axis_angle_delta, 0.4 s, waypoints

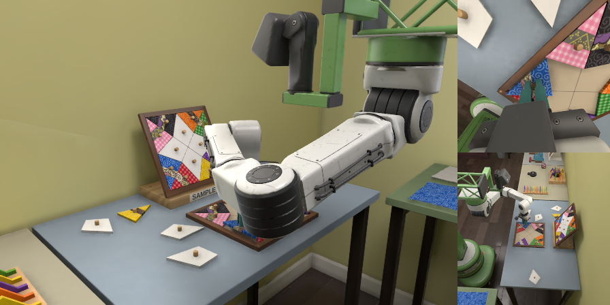R 629 136 881, 0 0 -100, 84 -54 0, 10. Base. Camera 70 769 1290, 67 -69 -26, -72 -70 0

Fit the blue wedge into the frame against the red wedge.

position: -0.1 0.0 -0.7; rotation: 0.69 -0.66 0.31 0.2; gripper: 0.0
base: 0.0 0.0 0.0
